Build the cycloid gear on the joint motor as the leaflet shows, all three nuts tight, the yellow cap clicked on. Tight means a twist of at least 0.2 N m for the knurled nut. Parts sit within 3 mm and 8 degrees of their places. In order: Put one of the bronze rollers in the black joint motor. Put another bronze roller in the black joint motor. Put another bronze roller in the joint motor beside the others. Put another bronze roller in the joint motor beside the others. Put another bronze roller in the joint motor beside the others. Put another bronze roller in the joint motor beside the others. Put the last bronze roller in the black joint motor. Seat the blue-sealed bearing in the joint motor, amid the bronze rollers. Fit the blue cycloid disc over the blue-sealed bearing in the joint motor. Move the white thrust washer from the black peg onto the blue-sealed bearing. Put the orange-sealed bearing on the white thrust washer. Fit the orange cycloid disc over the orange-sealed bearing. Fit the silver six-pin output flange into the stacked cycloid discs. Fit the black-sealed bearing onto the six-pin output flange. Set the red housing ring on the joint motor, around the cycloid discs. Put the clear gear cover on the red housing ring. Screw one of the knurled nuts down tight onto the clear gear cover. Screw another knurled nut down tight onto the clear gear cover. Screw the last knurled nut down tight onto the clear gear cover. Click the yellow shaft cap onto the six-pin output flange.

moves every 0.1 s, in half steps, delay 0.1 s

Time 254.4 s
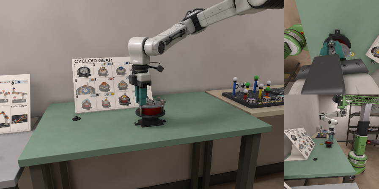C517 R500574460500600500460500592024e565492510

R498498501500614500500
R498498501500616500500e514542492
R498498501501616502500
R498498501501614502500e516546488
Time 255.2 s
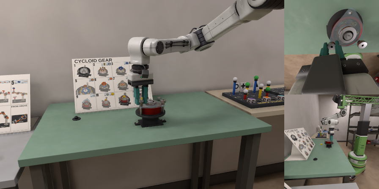C517 R500574460500600500595500530024e572512506

R500498500500570500508
R500498500500520500500
R500498500501458502500
R500498500500410500500e488458520
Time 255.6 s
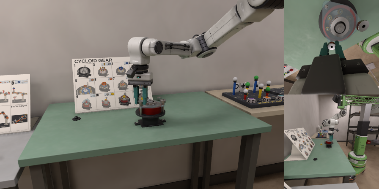C517 R500574460500600500598500480025e574518503

R502498499500388500500
R500498500500386500500e481446520
R502500499500386500500
R500500500500384500500e483448514
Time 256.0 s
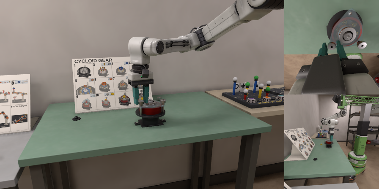C517 R500574460500600500587500550032e572509507

R500500500499384498500
R500498500499386498500e480450509
R499498498500386500500
R502498499500386500500e482454505
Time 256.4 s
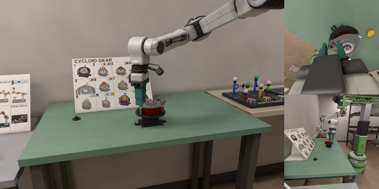C517 R500574460500600500521500598032e568498509

R500498500500384500500
R500498500500384500500e483454503
R500500500500386500500
R500500500500386500500e484456500
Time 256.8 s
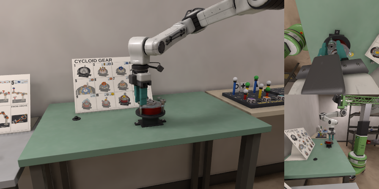C517 R500574460500600500441500581032e564489510

R500500500499386498500
R500498500499386498500
R500498500500384500500e484462495
R500498500500384500500
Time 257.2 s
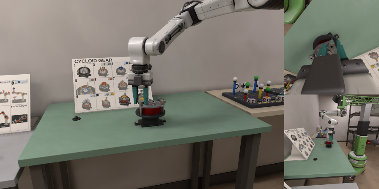C517 R500574460500600500401500511032e561481510

R500498500500386500500e482464492
R500500500500386500500
R500500500500384500500
R502500499500384500500e482464489
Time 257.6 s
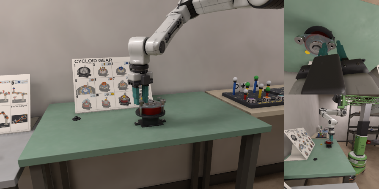C517 R500574460500600500425500433032e557473508

R500498500500386500500
R502498499500394500467
R500500500500430500500
R500500500500478500500
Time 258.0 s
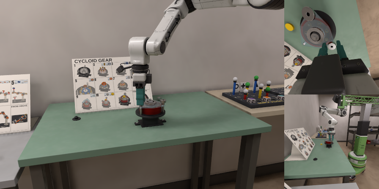C517 R500574460500600500497500400032e554467506

R500500500500540500500e504508502
R500500500500590500500
R500500500500612500500e516528512
R500500500500616500500
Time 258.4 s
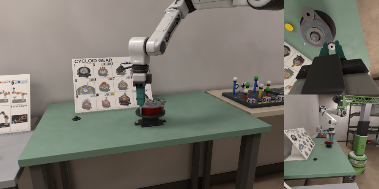C517 R500574460500600500478500402025e555469507

R500500500500616500500e514530508
R500500500500614500500
R500500500500614500500
R500500500501616502500e517538506
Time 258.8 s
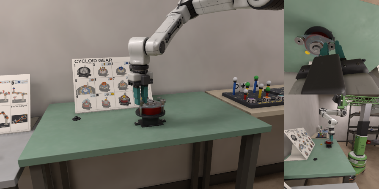C517 R500574460500600500413500451025e558475509

R500500500501616502500
R500500500500614500500e516534505
R500500500500614500500
R500500500500616500500e517540502
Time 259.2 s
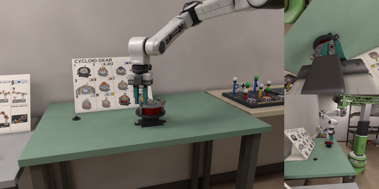C517 R500574460500600500405500531025e562483510

R500498500498616501500
R500498500501614502500e519538501
R500498500501614502500
R500498500500616500500e516540496
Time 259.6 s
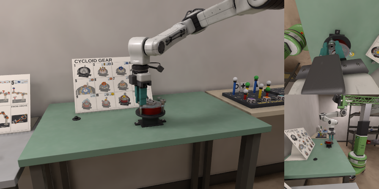C517 R500574460500600500460500592025e565492510

R500498500500616500500
R500498500500614500500e517544493
R500498500500614500500
R500498500501616502500e516546488
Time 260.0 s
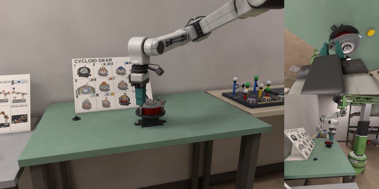C517 R500574460500600500541500591025e569501509

R500498500501616502500
R500498500501614502500e516548484
R500498500500614500500
R500498500500608500500e514546480
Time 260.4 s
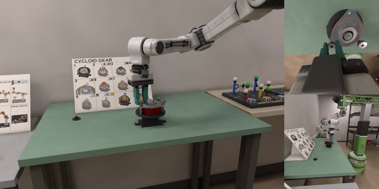C517 R500574460500600500595500530025e572512506

R500498500500570500500
hold
hold
R500498500501500502500
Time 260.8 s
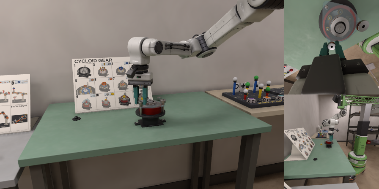C517 R500574460500600500598500479025e574518503

hold
hold
R500498500500500500510
R500498500500494500507
R500498500500454500500
